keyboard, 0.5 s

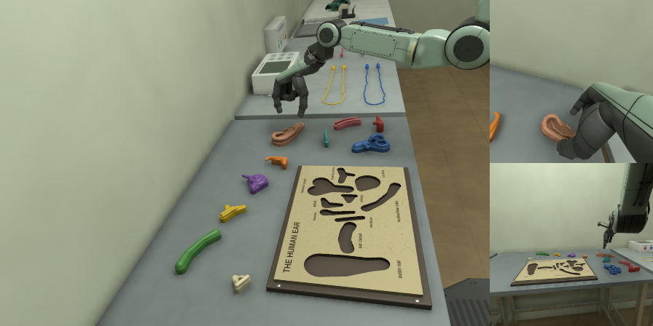R 75 478 1113, -11 99 -12, -77 -1 64, 38, tips 20 16 149, 20 95 150, 8 52 89, -13 48 79. Camera 583, -7 50 86, 99 14 0

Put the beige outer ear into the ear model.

> a7 f40 w20 k1 e4 z4 index 1 -1 0 middle 0 1 1 ring 1 0 0
